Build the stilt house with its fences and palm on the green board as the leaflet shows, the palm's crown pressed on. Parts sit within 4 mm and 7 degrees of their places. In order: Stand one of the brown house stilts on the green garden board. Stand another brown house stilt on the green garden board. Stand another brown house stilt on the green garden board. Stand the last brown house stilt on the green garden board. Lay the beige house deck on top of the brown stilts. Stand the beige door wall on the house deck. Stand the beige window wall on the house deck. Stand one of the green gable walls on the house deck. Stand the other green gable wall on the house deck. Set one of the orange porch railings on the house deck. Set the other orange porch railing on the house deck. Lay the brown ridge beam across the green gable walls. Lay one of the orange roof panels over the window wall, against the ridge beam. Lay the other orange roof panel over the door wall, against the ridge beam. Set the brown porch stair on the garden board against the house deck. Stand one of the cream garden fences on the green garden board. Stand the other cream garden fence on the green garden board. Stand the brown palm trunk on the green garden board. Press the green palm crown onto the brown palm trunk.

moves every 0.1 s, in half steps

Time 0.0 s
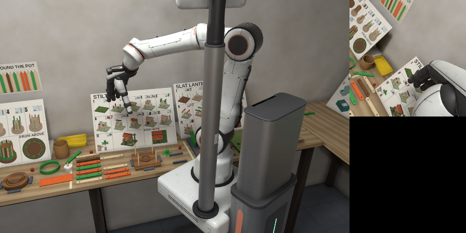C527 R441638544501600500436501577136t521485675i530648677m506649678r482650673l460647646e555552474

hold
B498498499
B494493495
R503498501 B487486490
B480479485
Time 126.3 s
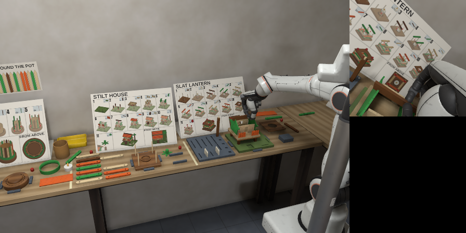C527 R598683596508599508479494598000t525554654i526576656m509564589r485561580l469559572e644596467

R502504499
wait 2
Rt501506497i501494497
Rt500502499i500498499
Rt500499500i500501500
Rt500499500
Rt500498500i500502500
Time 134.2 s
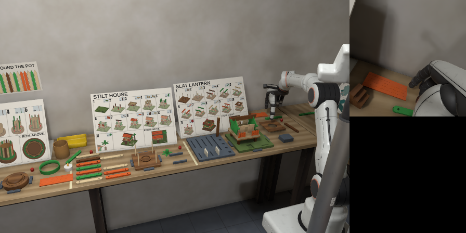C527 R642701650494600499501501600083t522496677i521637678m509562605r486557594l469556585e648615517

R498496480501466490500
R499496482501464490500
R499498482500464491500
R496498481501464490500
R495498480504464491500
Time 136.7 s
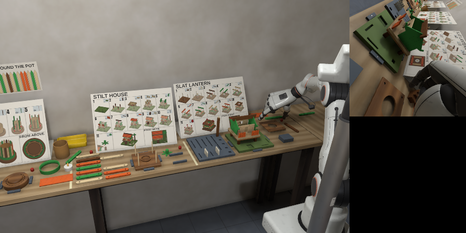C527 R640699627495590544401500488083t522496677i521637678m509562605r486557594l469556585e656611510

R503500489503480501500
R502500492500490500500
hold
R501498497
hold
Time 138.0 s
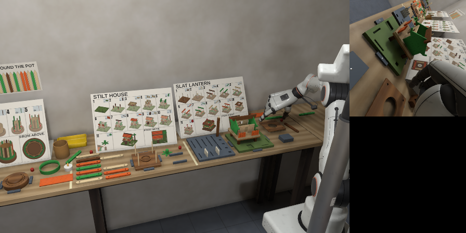C527 R640699626492590544402500482083t522496677i521637678m509562605r486557594l469556585e657612511

B516502500
B528503500
B533503500
B526502499
B512501499
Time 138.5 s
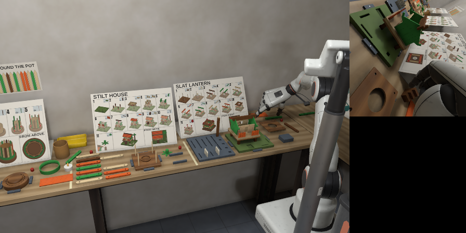C527 R635700638492590544402500482083t522496677i521637678m509562605r486557594l469556585e652612523

hold
hold
hold
hold
hold
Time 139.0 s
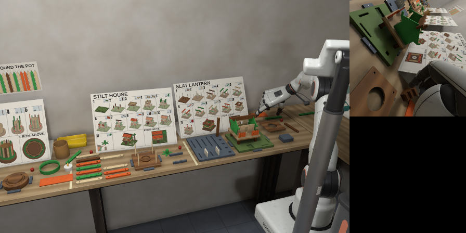C527 R635699638492590544402500482083t522496677i521637678m509562605r486557594l469556585e652612523

hold
R498496501
R493486520
R486478545
R478478570
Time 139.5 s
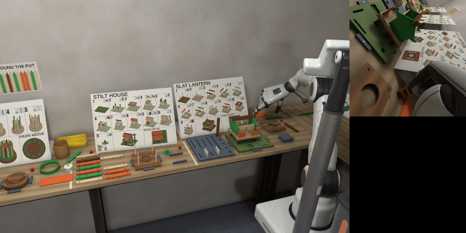C527 R634697643492590544402500482083t522496677i521637678m509562605r486557594l469556585e652614527

R474486584500498500500
R473508586
R474530581
R482542558
R487540535
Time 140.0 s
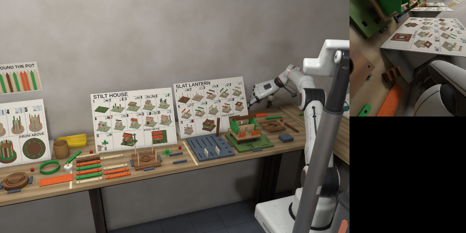C527 R627701664492590542402500481083t522496677i521637678m509562605r486557594l469556585e651635546

R496522514
hold
R502496499
hold
R502502499
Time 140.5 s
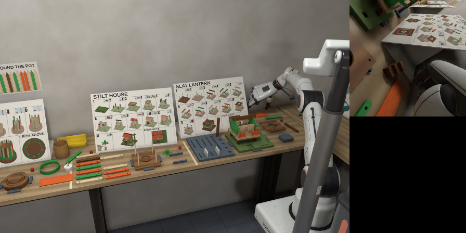C527 R626704667491590543402500481083t522496677i521637678m509562605r486557594l469556585e651636548

R502514499
R500524500
R499528498
R499520498503500501500
R499510498
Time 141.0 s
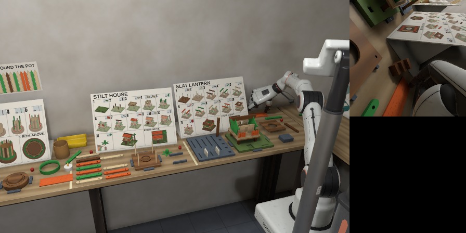C527 R626710667491589544402500481083t522496677i521637678m509562605r486557594l469556585e651637548

hold
Rt500506501i500494501m500500498r500500498l501500498
Rt500512502i500489502m500500495r500500496l501501496
Rt501514502i501487502r500500496
Rm500500495r500500496l501501496
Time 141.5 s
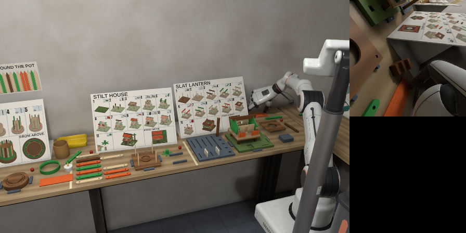C527 R626710667491589544402500481071t520504678i521630680m509562601r486557591l470557581e651636548

R503502496t501506500m500500496r500500496l501501497
R506502483m500500496r500500496l501501497
R509502472m500500496r500501496l500501497
R508502477t502506500i501493500m500500496r500501496l500500497
Rm501500496r500501496l500501497
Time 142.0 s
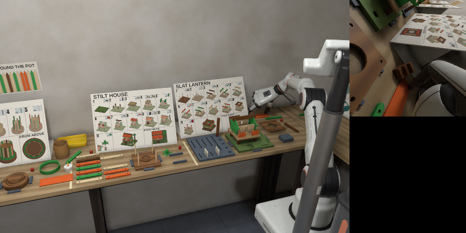C527 R628710663491589545402500481071t520504678i521630679m509562594r486558585l470558576e651632544

Rt502507500i501492500m501500496r500501496l500501497
Rt502509500i501491500m500501497l500501497
Rt502507501i501493501
Rt500502500i500497500m500500501r500500501l500500501
R498500497t500499500i500500501m500499502
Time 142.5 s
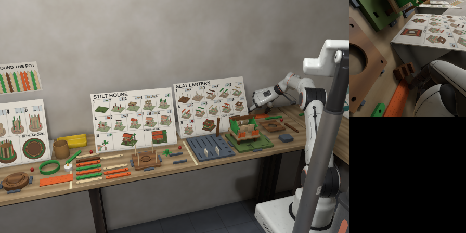C527 R628710663491589545402500481072t520504677i521630679m509563591r486559582l469559574e651632545

Ri500501500
Rr500500501
hold
R501498497
R501486497
R499476498i501501500
R499470498t500498500i500501500m500500503r500499502l500499502
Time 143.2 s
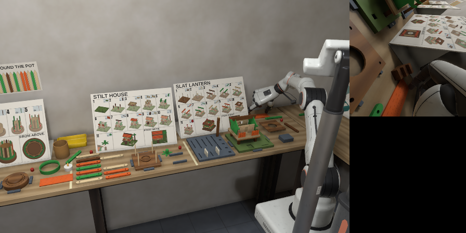C527 R628708663491589544402500481073t520503677i521631679m509562592r486558583l469559575e651632544

R499474498t501496500i500503500m500500508r499501505
R500482500t501496500m500500509r499500505l501497505
Rt501497500i500503500m500500508r499500505l501499504
Ri500501499m500500505
Rm500500503r500500503l500500502
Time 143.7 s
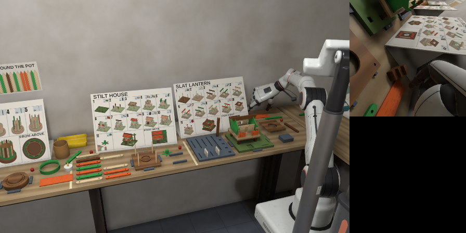C527 R628704663491589544402500481079t520498677i521635679m509562603r485558590l469557580e651631544

R501498497500502500500m500500502r500499504l501499505
R502494495497508499500t501506499i501495500
R500490491495516498500t501509499i501489500l501499503
R499486487493524499500t500510499i500487500
R501484486491530500500t500511500i500487500
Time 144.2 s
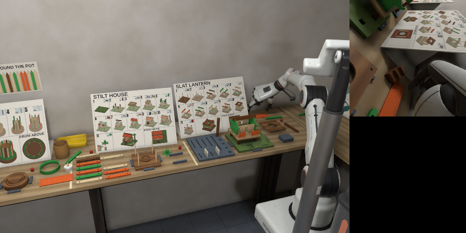C527 R628703661497591541400500493065t521507676i522624678m509562605r486557594l470555585e650627541

R503484485491534500500t500513500i500487497
R503484485491534500500t500512498i500487491
R503482485491534500500t500510494i500491489
R503482485491534500500t500509488i500495491
R501484486492532502500t501508485i501496491
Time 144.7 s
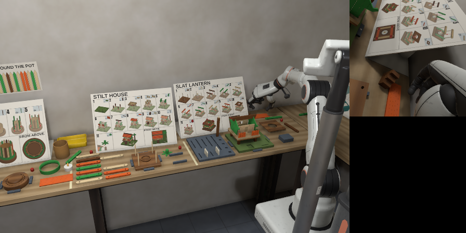C527 R629699657508595531403500525038t522525670i522606666m509562605r486557594l470555585e647618532

R502484487490534503500t501503501i500499502m500500499l500500499
R504486491490534503500t502510495i502490494m500501500l501500500
R502488492492532502500t501506491i501496494l501500500
R502486495493532504500t499499493i500501495m500500501
R502486495492534507500t498494498i499506501
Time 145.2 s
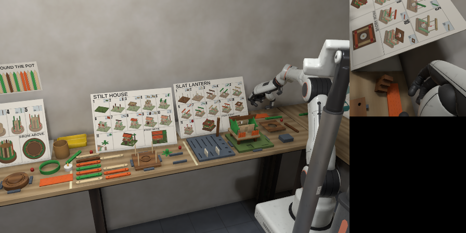C527 R630696654513597519416501555025t523534657i523600658m509562605r486557594l470555585e645614527

R501488497492534507500
R502490499494534506500
R501490502494534506500
R501490502492534507500
R500490504495534507500
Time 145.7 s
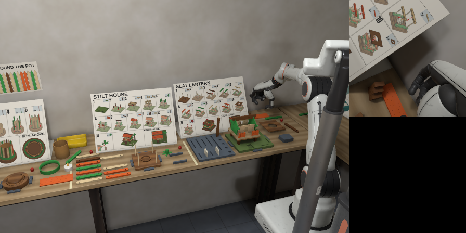C527 R631694654511599507439501579032t522530659i523603660m509562606r486557594l470555585e644612525

R498492505495534507500
R500494504496532509500
R501496506498534508500
R501498506498534508500
R498506508498532508500
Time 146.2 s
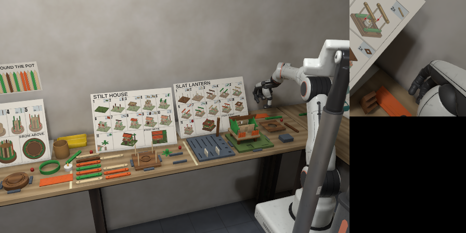C527 R630693656504600501467501595032t522530659i523603660m509562606r486557594l470555585e642611524

R499522510498524505500
R497538511499516503500
R497544511499508503500
R496546509
R496544509
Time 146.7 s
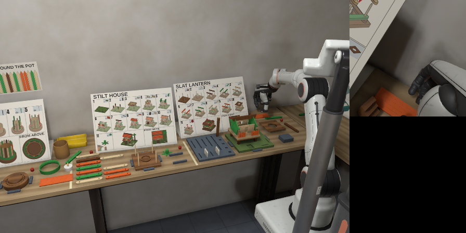C527 R629703659500600498481502598032t522530659i523603660m509562606r486557594l470555585e641614528

R498538508502500499500
R500522504
R500504500
hold
hold
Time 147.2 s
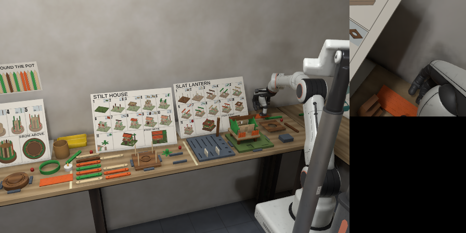C527 R629709660500600499481501598032t522530659i523603660m509562606r486557594l470555585e641616530

R500514500
R500528500
R500532500
R500522500
R501510497
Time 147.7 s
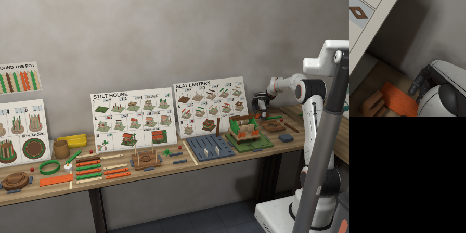C527 R629715661500600499481501598031t522530659i523602660m509562606r486557594l470555585e641618532

hold
R501506497
hold
Rt501503496i500498497
Rt502506496i501496497
Rt501505497i501495497
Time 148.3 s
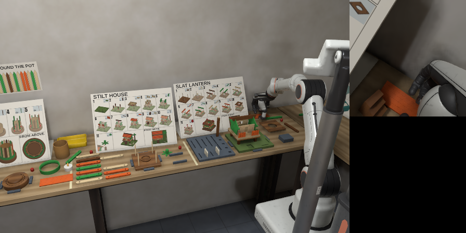C527 R629716661500600499481501598026t524534655i523600657m509562606r486557594l470555585e641618532

hold
Ri501495500
Rt499499501i500497499m500500499r500500499l500500499
Rt500501501i501496499m500500496r500501497l500501497
Rt501506498i501493498m500499495r500500496l500500496
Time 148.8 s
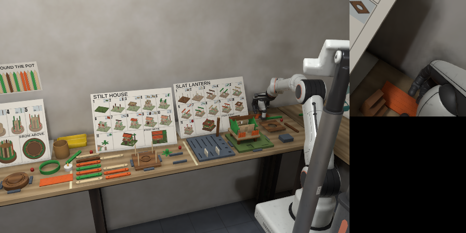C527 R629716661500600499481501598025t523533656i524597656m509562603r486557592l470556583e641618532

Rt501507497m500500495r500500496l501500496
Rt501508497i501493498m500500495r500500496l501501496
Rt501509497i501492498m500500496r500501496
R503496498m500500496r500501496l500501497
R518484499t501510497i501491497m500500496r500501496l500501497
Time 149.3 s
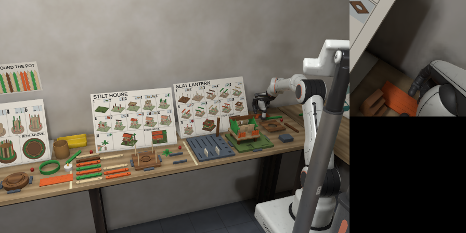C527 R630715661500600499481501598025t524533655i524597657m509562596r486558585l470557577e641618532

R536468503
R548456503t501511496i502490496m500501496r500501497l500501497
R547452501
R533446486496500500500m500501497r500501497l500501498
R513438470492500498500t501511497m500501498r499502498l500501498
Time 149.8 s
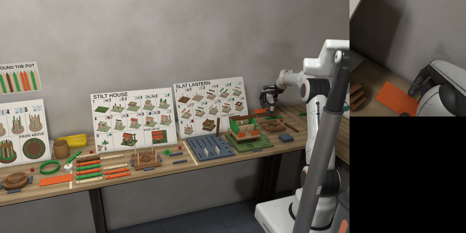C527 R640703659500600497481503598026t524533655i524597657m509563591r486559581l469559573e645616529

R491430452486498496500
R474428441484498495500
R463430434481498495500m500501499r500501499
R456436431476498495500
R451446429474498494500
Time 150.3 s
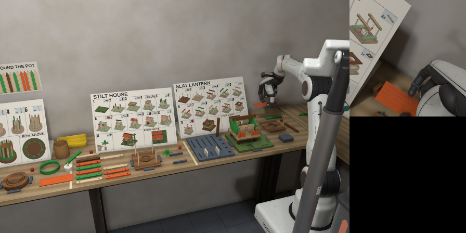C527 R632685642504598482480519596026t524533655i524597657m509564589r486561580l469559572e642609520

R443462427471496493500
R436476423471496493500
R432490424468496493500
R430498425467496494500
R427502428466496492500
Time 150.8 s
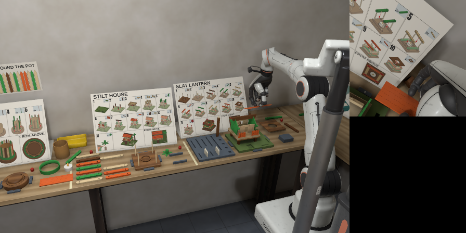C527 R615680621511590457479545587026t524533655i524597657m509564589r486561580l469559572e636608518

R426502429466496492500
R422502431466496492500
R415502440466496492500
R415502451466496492500
R432508465473496492500
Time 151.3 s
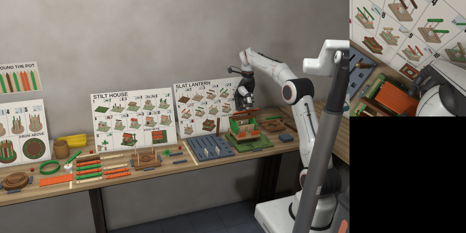C527 R594680605519572434481569570026t524533655i524597657m509564589r486561580l469559572e626614526

R455514477481498495500
R477512488
R492506493496500500500
hold
R501500497498500501500
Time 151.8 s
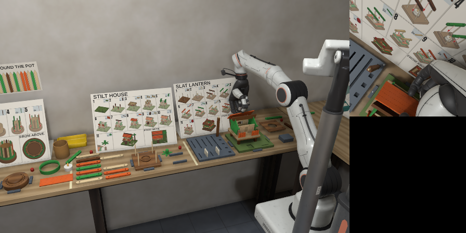C527 R589682602521568429482574565026t524533655i524597657m509564589r486561580l469559572e622619530

R502498499
hold
R502498499
R503504498499504503500
R505510497498506505500
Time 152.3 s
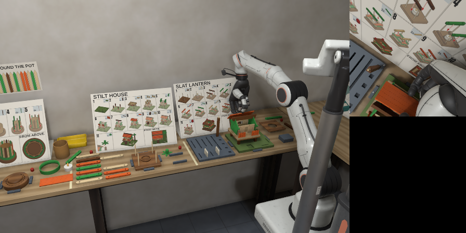C527 R589683602519567428482574565026t524533655i524597657m509564589r486561580l469559572e622619530

R504512495497504504500
R502510495499502503500
R503506496
hold
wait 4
R503500498
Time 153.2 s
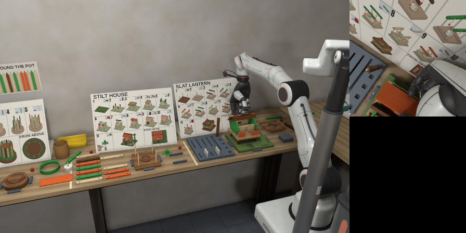C527 R590685601517567428482574564026t524533655i524597657m509564589r486561580l469559572e623618529

hold
R502498499
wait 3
Rt501505498i501495498
Rt500501500i500499500
Rt500499500i500501500
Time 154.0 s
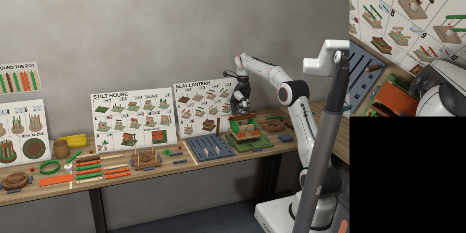C527 R590685601517567428482574564026t524533655i524597657m509564589r486561580l469559572e623618529

Rt499498500i499502500
Rt499497500i499503500
Rt499495504i499506503m500499504r500499502l500499502
Rt499497503m500499508r500496505l501496504
Rt499499502i499503502m500499508r500497509l500499506
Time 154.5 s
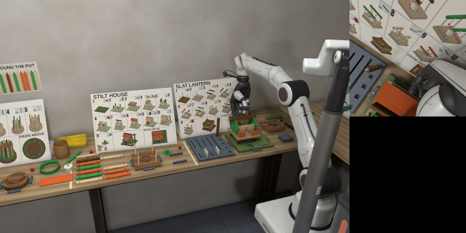C527 R590685601517567428482574564034t523528658i523604660m509563595r486558583l469557575e623618529

Rm500500509r500499506l501499504
Rt500501500m500499507r500500504l501499508
Rm500499506r500500503
Ri500499500m500499504r500499504
Rr500500503
